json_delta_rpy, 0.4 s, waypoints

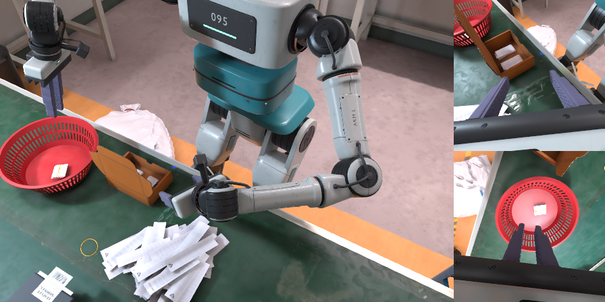R 470 -303 205, 17 -13 -98, 89 44 10, 22. L 401 60 76, -23 -72 -65, -95 32 -3, 86. Base. Camera 797 526 881, -53 -41 -74, -61 79 -1

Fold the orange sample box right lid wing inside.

{"right": {"position": {"x": 8.2, "y": 85.2, "z": -37.6}, "rotation": {"roll": 18.0, "pitch": 12.7, "yaw": -13.0}}, "left": {"position": {"x": 2.3, "y": -7.6, "z": -23.5}, "rotation": {"roll": -15.7, "pitch": 6.3, "yaw": 20.2}, "grip": 1.00}, "base": {"forward": -0.1, "left": 0.0, "turn_left": 0.0}}
